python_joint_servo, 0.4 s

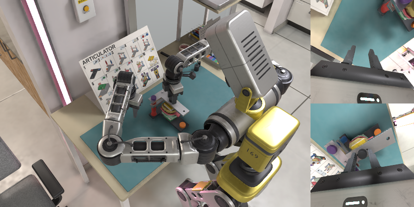R joints 93 9 -87 98 -87 93 -162, 373 37 159, 0 0 -100, -94 34 0, 35. L joints 90 54 -82 106 92 -97 -10, 432 237 166, 0 0 -100, -89 -46 0, 40. Torso joints 383. Base. Camera -203 657 1138, 48 -43 -77, -67 -74 -1
right.servo_j([1.619, 0.161, -1.520, 1.708, -1.516, 1.621, -2.821])
right.gripper.move(0.035)
left.servo_j([1.564, 0.941, -1.435, 1.852, 1.604, -1.696, -0.182])
left.gripper.move(0.040)
torso.move(0.383)
base.move(0.000, 0.000, 0.000)

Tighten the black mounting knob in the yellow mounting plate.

right.servo_j([1.618, 0.161, -1.520, 1.708, -1.517, 1.622, -2.868])
right.gripper.move(0.000)
